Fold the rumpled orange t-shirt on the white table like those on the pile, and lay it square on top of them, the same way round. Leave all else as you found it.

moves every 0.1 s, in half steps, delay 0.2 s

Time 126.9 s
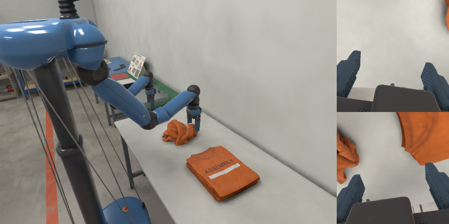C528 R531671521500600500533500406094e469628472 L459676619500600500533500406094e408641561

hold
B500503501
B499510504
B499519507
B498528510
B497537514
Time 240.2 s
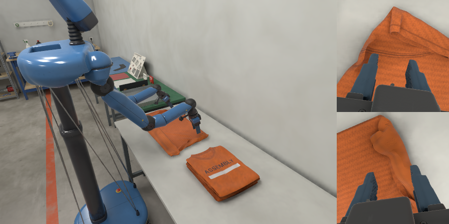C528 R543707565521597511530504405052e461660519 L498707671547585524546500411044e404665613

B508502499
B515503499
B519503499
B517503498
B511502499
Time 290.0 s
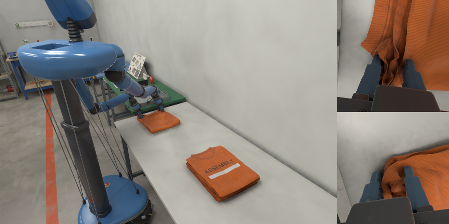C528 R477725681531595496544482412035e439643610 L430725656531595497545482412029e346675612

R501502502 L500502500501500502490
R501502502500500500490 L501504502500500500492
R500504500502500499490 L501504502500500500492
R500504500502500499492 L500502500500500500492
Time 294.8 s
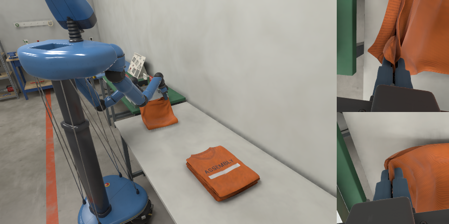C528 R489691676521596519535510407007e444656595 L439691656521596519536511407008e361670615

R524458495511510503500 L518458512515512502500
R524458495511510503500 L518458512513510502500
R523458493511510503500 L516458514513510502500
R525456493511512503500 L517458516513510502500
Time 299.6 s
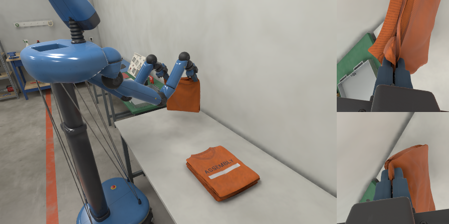C528 R550630610541583539473552419007e480640560 L499630627547576545475560424008e417646601

B488476427
B489477432
B490479438
R497498505500500500500 B491482445
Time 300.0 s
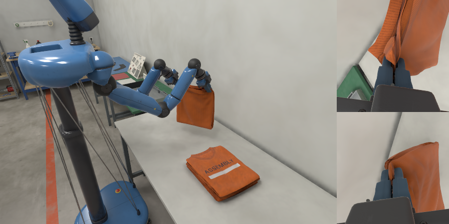C528 R563630556548583529455552427007e484640523 L518630583556576533458560432008e432646576

B493485454
R497496505 B495489466
B497493478
B499497489
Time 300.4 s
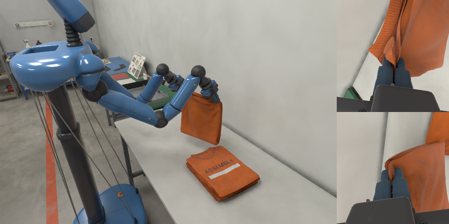C528 R565630517552583521444552435007e482640495 L524630551561576524448561439008e439646557

B501497493
B503495485
B505491473
B507487461
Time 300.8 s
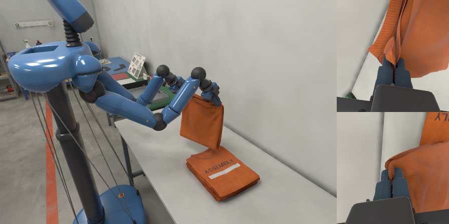C528 R565630508553583519442552437007e481640487 L526630545562576521446560441008e441646551

B508483450
L501500489 B509480441
B510478434
B511476429
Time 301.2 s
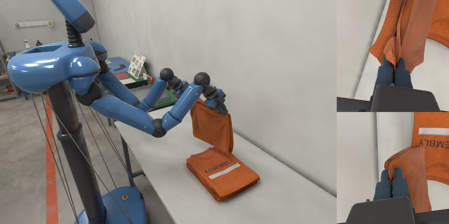C528 R567630478555583511434552446007e480640471 L533630519564576513439560449008e448646539

B512475426
B512476426
B511476427
B510477430
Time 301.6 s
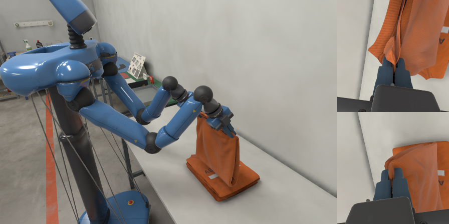C528 R561630427556583499424552461007e475640440 L536630475565576499429560464008e458646513

B510479437
B509482445
B507485455
B505489466
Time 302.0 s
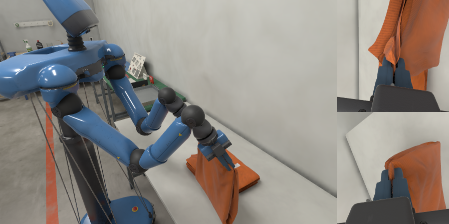C528 R545630382555583488417552478007e463640412 L531630433564576486423561479008e462646487

B504493478
B502497490
hold
hold
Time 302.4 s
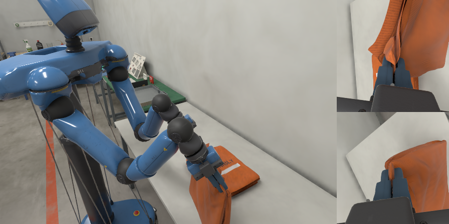C528 R535630363554583483416552486007e455640398 L525630416562576480422561486008e462646473

hold
hold
hold
hold
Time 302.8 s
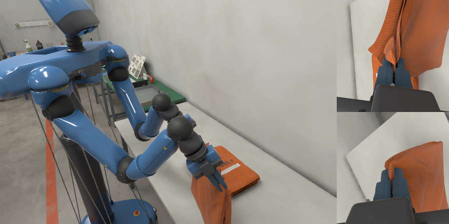C528 R535630364554583483416552485007e455640398 L525630417562576480422560486008e462646473

hold
hold
hold
hold
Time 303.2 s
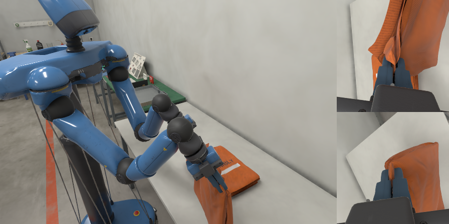C528 R535630363554583483416552486007e455640398 L525630416562576480422560486008e462646473

hold
hold
hold
hold
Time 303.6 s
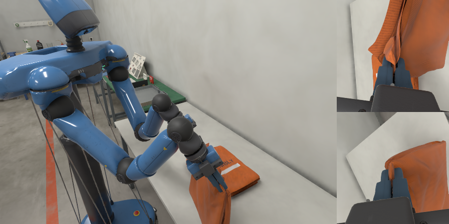C528 R535630364554583483416552486007e455640398 L525630416562576480422560486008e462646473

hold
hold
hold
hold
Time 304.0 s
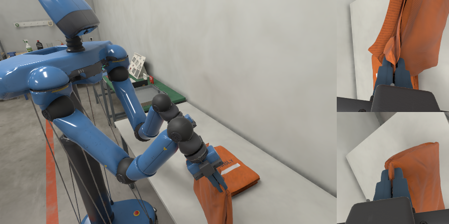C528 R535630364554583483416552486007e455640398 L525630416562576480422560486008e462646473

hold
hold
hold
hold
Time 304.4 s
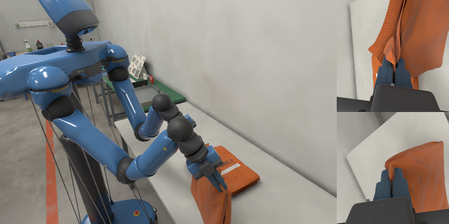C528 R535630364554583483416552486007e455640398 L525630416562576480422560486008e462646473

hold
hold
hold
hold
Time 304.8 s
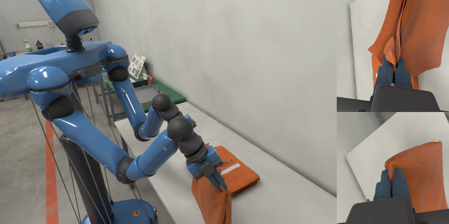C528 R535630364554583483416552486007e455640398 L525630416562576480422560486008e462646473

hold
R501498504500502500500 L505498505500502500500
R502498506500504500500 L510498507500504500500
R503498510499508498500 L516498512500508500500
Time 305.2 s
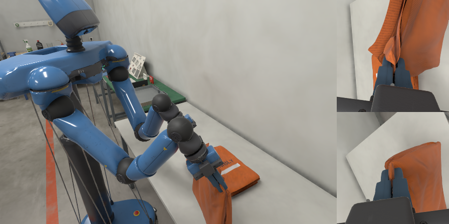C528 R535630364554583483416552486007e455640398 L526630416562576480422560486008e462646473

R504500513499510498500 L523498514502510499500
R504498515499512498500 L528498519502512499500
R507498517499516498500 L533498522502514499500
R509498523501518498500 L540498524502516499500
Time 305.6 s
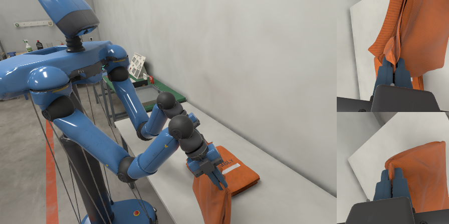C528 R536630366553582479415553491007e455640400 L530630419561576477421561492008e465646475

R510498526501518498500 L545498527502518499500
R510498526499518496500 L548498528502518499500
R510498526499520496500 L547498526502518499500
R510498528501520496500 L547498526502518499500
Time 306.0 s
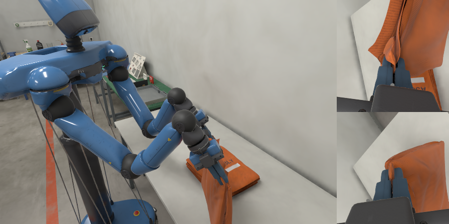C528 R538630371552581473416554502007e457641405 L539630424557576470421561502008e471646479

R510498528501520498500 L545498525502518499500
R510500528499520498500 L544498523502520499500
R511498530499520496500 L546498522502520499500
R509498531499520496500 L546498522500518500500
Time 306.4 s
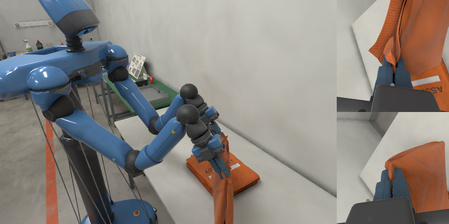C528 R540630377549580465419556515007e459641411 L550630429553577464422561514008e478645485

R509498531499520498500 L545498520499518498500
R511498530499520498500 L545498520501518496500
R511498532499520498500 L545498520501520496500
R509498533499520498500 L545498518499520496500
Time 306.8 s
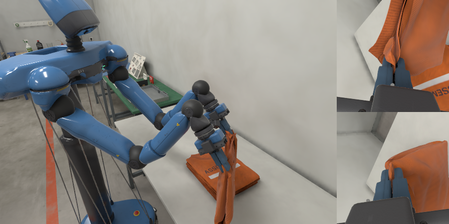C528 R543630383545579458423558527007e461640417 L560630434548577457425561526008e485642490

R509498533499520498500 L545496518498518494500
R510498535499520498500 L543498519501518496500
R510498537499520498500 L543498519501520496500
R512500536499520498500 L544498516501518496500
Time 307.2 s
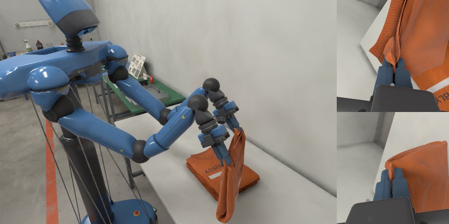C528 R546629391539578451429559538007e463638424 L571630438543575450432564536008e491639495

R512500536499520496500 L544498516501518496500
R513498538501520496500 L544498516498518494500
R514498540501520498500 L544498516498518492500
R514498542501520498500 L544500515499516490500
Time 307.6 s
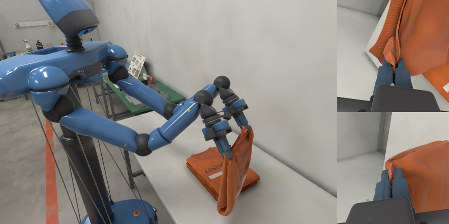C528 R548630399532577445437561548007e466634430 L581629441538574444440565546008e498633500

R514500542501520498500 L544498515499514488500
R517500543503518497500 L544498515499514488500
R518500543503518497500 L546500516498514486500
R519502544503520497500 L546500514498514486500
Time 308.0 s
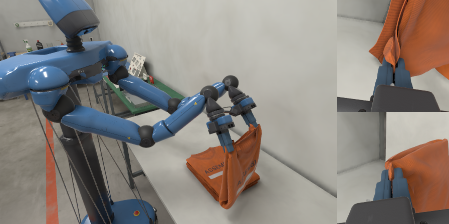C528 R552630408525577442446561558007e470628436 L591630444536571439451570552007e503627504

R520502546503520497500 L544502515499514488500
R519500544501518498500 L539500514499512488500
R515500537501514498500 L535500513499510488500
R511500532501512498500 L527500507499510490500
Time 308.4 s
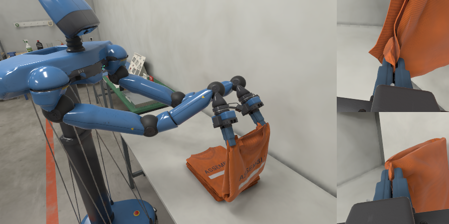C528 R557631418517578440456560567007e473618442 L601630447535567434463574556007e508619507

R509498524501510498500 L523500506500508494500
R507498519501508498500 L516498506501504496500
R506500515502506499500 L509498504499504496500
R502500508502502499500 L504498501499502496500
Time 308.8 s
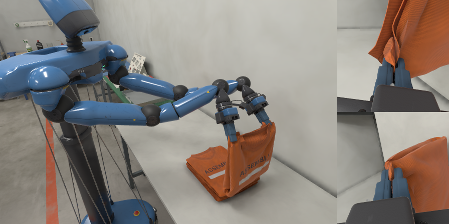C528 R560631424513578439463561570007e476607446 L607631449534564432471577558007e511611509

R501498502
hold
hold
R498498501
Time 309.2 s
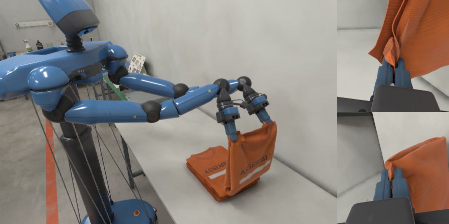C528 R561631425512579440464560571007e477603447 L608631449535563431473577557007e512608510

hold
R496498501
hold
hold
R498496501
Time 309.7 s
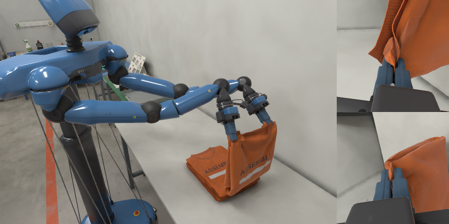C528 R560631425512579440464560572007e477604447 L608631449535563431473577557007e512609510

hold
R498498501
hold
hold
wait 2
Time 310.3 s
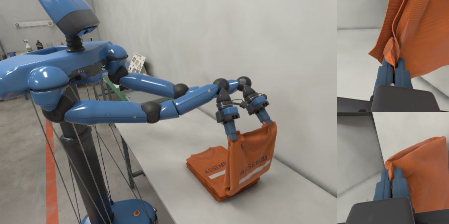C528 R560631425512579440464560572007e477604447 L608631449535563431473577557007e512609510

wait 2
R498506501 L499506502
R499514502498502501500 L499514502500502500500
R497522505496502499500 L497524505
R495528510496502499500 L496528509498502501500
R488534518498502501500 L491534519501504504500
R485536527499502502500 L485534529504506507500
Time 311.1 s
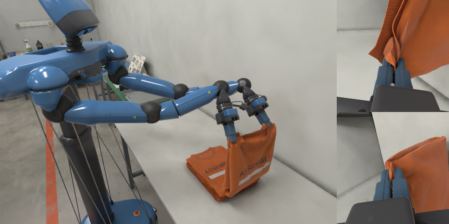C528 R560634426512578439465561571007e476605448 L608634450534564431473577558007e512610510

R481534535501500504500 L481534535507506510500
R480530539502500506500 L480530539510504512500
R478528540504500507500 L478528540512504511500
R476528540507498509500 L478526540510506512500
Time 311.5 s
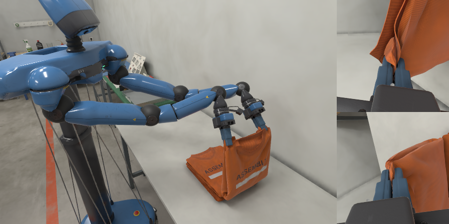C528 R557642431510578438464561571007e474610450 L605642455528567431471574561007e511613513

R478528540507498509500 L478528540510506512500
R478530540507498509500 L478528540510506512500
R479530542507496509500 L478530540510504512500
R478530540509496508500 L479530542509504510500
